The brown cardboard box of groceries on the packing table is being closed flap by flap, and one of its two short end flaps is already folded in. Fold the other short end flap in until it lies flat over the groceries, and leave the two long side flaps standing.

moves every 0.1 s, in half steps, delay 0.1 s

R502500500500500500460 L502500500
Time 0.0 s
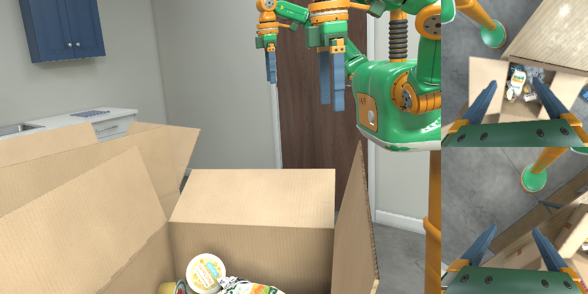C514 R536533577500600500500500400080e583495585 L545534437500600500498500400080e592496430

R500514478496494504460
R495536443489484507460e497522526
R494552419485476511460e489534535 L504500500
R492554413485474513461e481540532
R492552413483474512500e480534522
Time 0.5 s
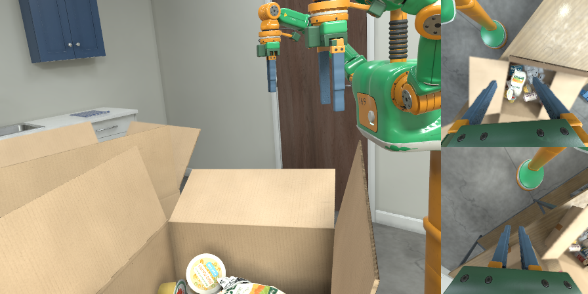C514 R535541565495600493512494401007e582499589 L545534437500600500498500400080e591496430

R493554411481474512500
R493554411481474512500
R493552411483476512500
R495552411483474510500
R495554411481474510500
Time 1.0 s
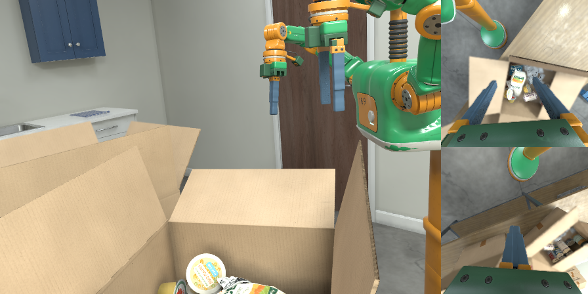C514 R532555542488597478535483408000e577505591 L545534436500600500498500400080e592496430

R492554413481474512500e469516485
R492552413481474512500e468514479
R494552413483474512500
R494552413483474512500
R498538434485480511500
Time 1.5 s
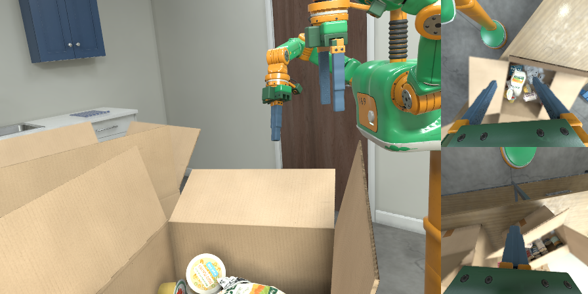C514 R530568521487592463555476420000e568509586 L545534436500600500498500400080e592496430

R501518468
hold
hold
hold
hold
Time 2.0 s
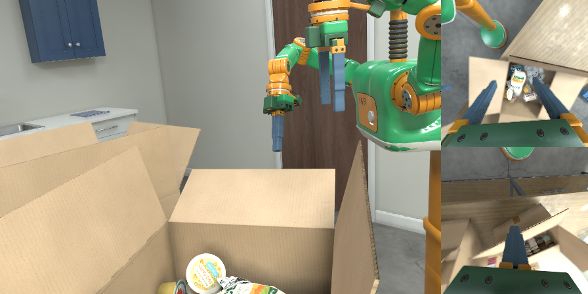C514 R530573512486589456563474427000e564511583 L545534436500600500498500400080e592496430

hold
R502500502
hold
hold
R496534483498500502500
R489568465494500503500
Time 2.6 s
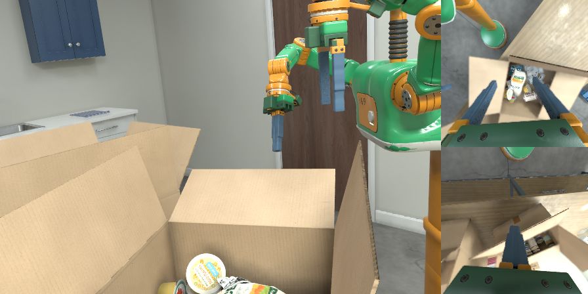C514 R530573512486589456563473427000e564512583 L545534436500600500498500400080e592496430

R486582454492500503500e465532464
R486576454490500503500e469532465
R488560455485500505500e473534467
R488538457483500506500
R492504463481500506500
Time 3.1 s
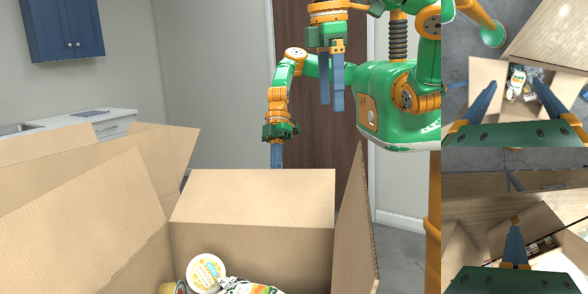C514 R526591501484585449563469429000e556519575 L545534436500600500498500400080e592496430

R493474469483500506500
R493450473489500505500
R491436469
R488426457496500502500
R484422440496502504500
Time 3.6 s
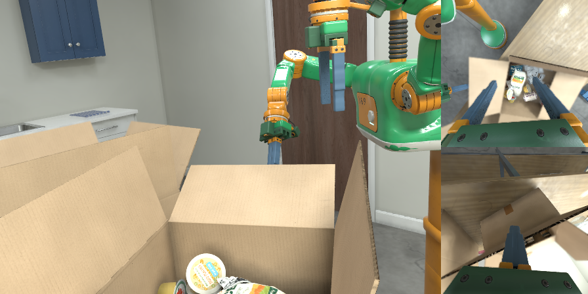C514 R523584492481578441565464433000e555520572 L545534437500600500498500400080e592496430

R481428424491502507500
R481438410487502511500 L502500500500500500460
R481454402483502514500e499492430 L502500502500500500460
R481474390478502518500 L502500500500500500460
R477492385476504518500 L503502494502500500460
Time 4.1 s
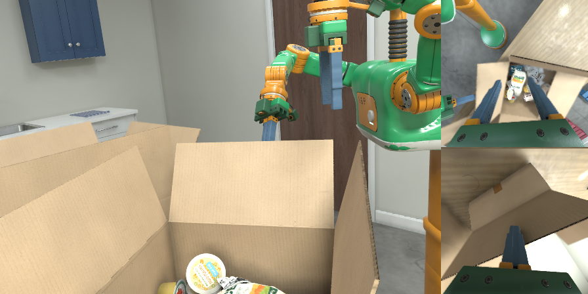C514 R519567476477573436566464434000e554515558 L545533437500600499498499400059e591496430

R478506391476504516500 L502500496502500500461
R479518408481502514500
R483520430487500511500 L499502508
R499504490491500505500 L474524520498492504500
R515484550498500502500 L445546529499484506500
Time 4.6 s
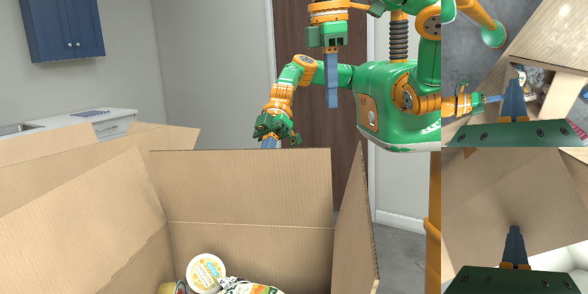C514 R512568446467557425569461439000e554524538 L545534436500600500498500400000e591496430

R521480592509500495500 L430558533499478508500
R519486610519500490540 L429560529499476508500e451518503
R521488613525500486540 L430564519499474510500e450530495
R521490611527498487540 L431566509499472512500e452534493
R522492609527498487540 L442562494499470514500e465532493
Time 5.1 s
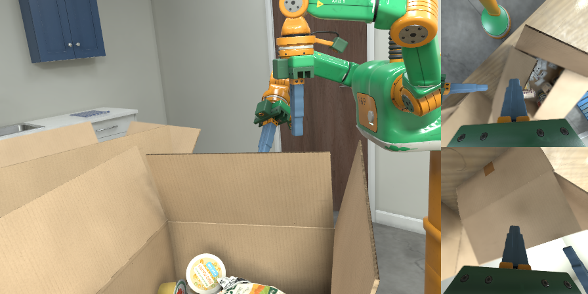C514 R516564467469566431567464435000e555514555 L528549443495600498517499401000e581499432

R520492604525498486540 L451556483501470514500e475528492
R515494570517498490540 L462550460499476512500
R507498531509500495540 L468548441495482510500
R503504506502500498527 L469552431493484509500
R502504500 L469560431493482511500
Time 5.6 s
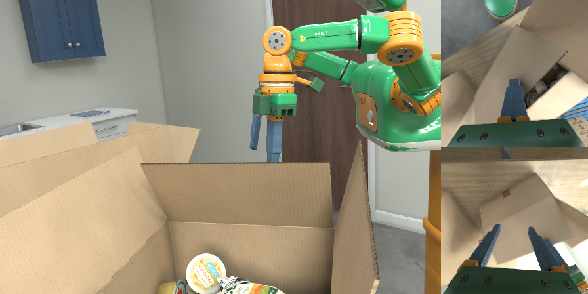C514 R519562487476578443565469431073e557511567 L516563436488599495539500408000e574506430

L472568439491482511500
L477572450491482511500
L482572462491484511500
L486568475493484509500
L491562485495486510500
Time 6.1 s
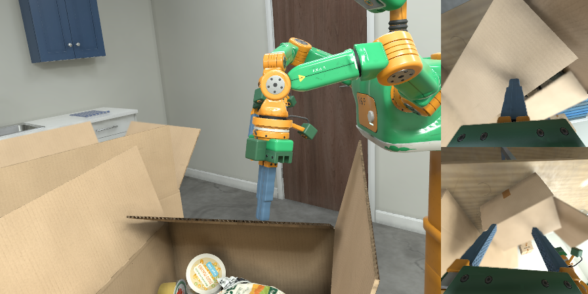C514 R519562486476579443565469431079e557511567 L508581421481597487552499415000e571514427

L493554489495488508500
L497542494495492508500
L498532498497494506500
L500518502498496504500
hold
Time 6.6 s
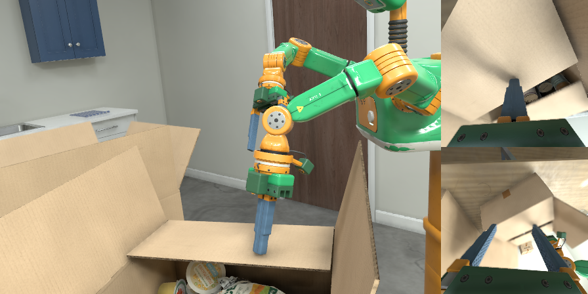C514 R519562486476579443565469431079e557511567 L506595418476595481560499420000e569519427

hold
L504498502
hold
hold
L506498505
hold
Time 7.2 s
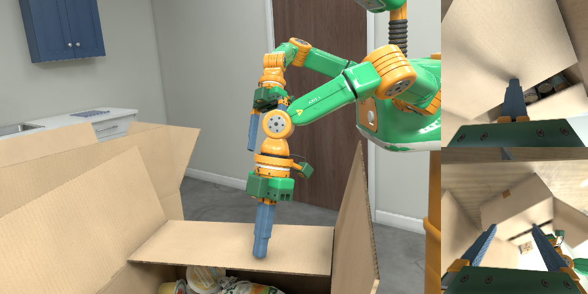C514 R519562486476579443565469431079e557511567 L506595418476595480561499421000e568519427

hold
hold
L509470513
L513440527502500500540
L518424544504500498540
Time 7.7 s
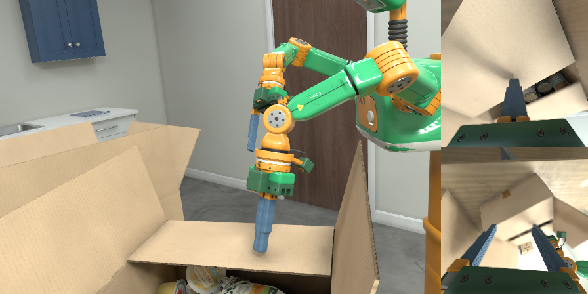C514 R519562486477579443565469431079e557511567 L506591420476595480561499421001e569517427

R506498505 L521424554508500497540
L520426560510500497540
L520426562510500497527
L520426560509500495500
L520430558509502495500
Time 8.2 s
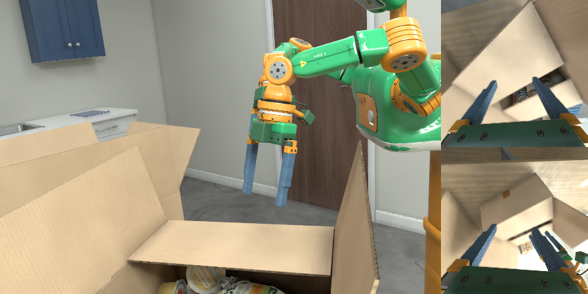C514 R519562487477579443565469431079e557511567 L511572433477597487561504421079e574508428

L514456538506502497500
L508482517
hold
hold
hold
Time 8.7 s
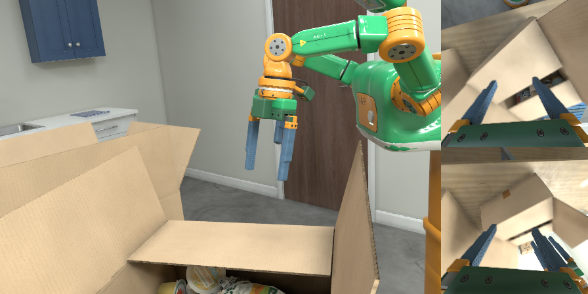C514 R519562487476579443565469431079e557511567 L513564439479597490560505420079e575504431

hold
hold
hold
hold
hold
hold
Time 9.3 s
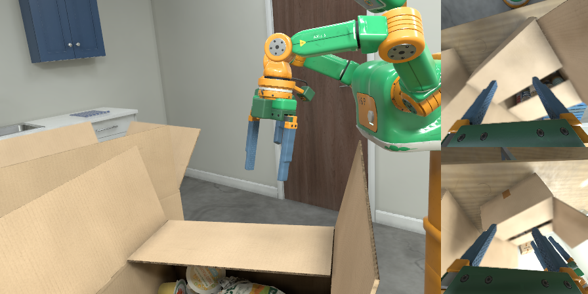C514 R519562487476579443565469431079e557511567 L513564439479597491560505420079e575504431

hold
hold
hold
hold
hold
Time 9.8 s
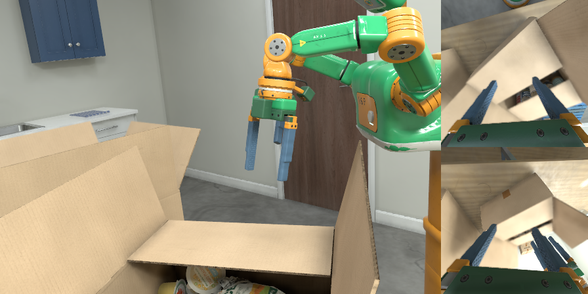C514 R519562487476579443565469431079e557511567 L513564439479597491560505420079e575504431

done
